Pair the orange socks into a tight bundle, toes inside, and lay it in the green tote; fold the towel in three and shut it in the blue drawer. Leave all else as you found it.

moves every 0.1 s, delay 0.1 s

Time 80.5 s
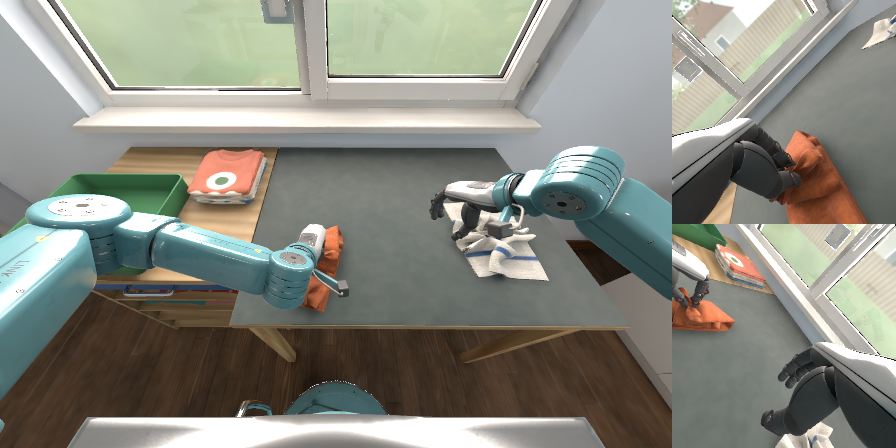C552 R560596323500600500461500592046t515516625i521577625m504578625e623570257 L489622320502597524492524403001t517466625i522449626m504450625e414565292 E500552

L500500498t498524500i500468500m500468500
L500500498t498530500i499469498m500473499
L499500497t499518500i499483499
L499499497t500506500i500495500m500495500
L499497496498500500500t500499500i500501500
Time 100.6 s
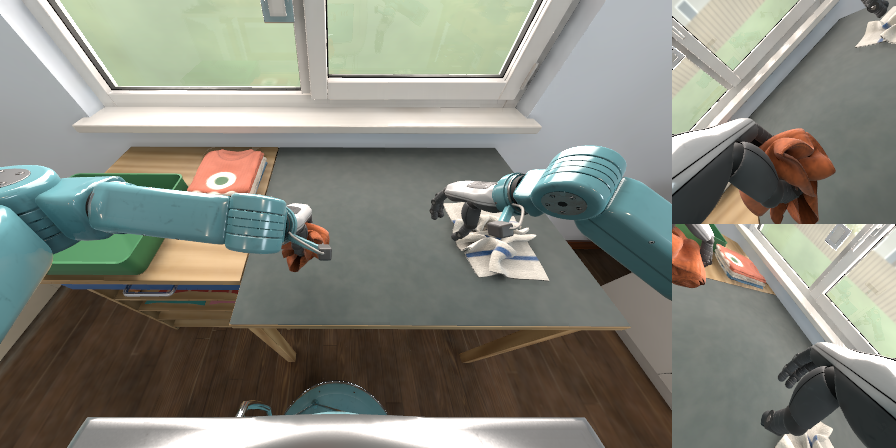C552 R560596323500600500461500592046t515516625i521577625m504578625e623570257 L482605316500600500489500401018t515475624i521442625m504441625e406553291 E500552

hold
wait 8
Rt500504500i500496500m500496500 L479494504500499500500
Rt500505500i500495500m500495500 L458489509
Rm500495500 L448487511500498499500
Rt500504500i500495500m500495500 L448487510e456486465
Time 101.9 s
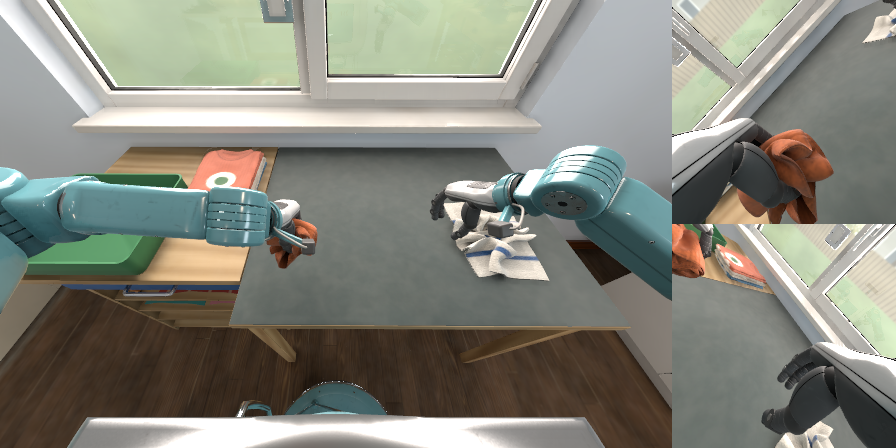C552 R560596323500600500461500592039t516520625i521574625m504574625e623570257 L470602318500600500491500400018t515475624i521442625m504441625e392549283 E500552

Rt500504499i500498500m500499500 L449489510500499500500e462485464
Rt501517496i500489498m500495499 L449491511500498501500e466489463
Rt500502500i500499500m500499500 L448493512e470491462
Rt500512497i500492498m500494498 L448495512500498500500e474492462
Rt499493502i500504501m500501501 L448497512e478493463
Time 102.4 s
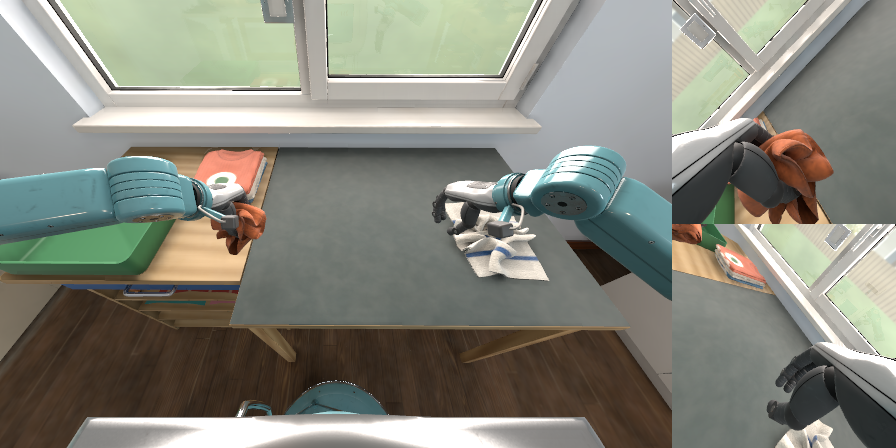C552 R560596323500600500461500592021t516531623i521566624m504569625e623570257 L445598323500600500493500400018t515475624i521442625m504441625e377544267 E500552

Rm500501501 L448499512500499500500
L448500512500499500500
Rm500501500 L448500512
L448501513500498501500
L448501513
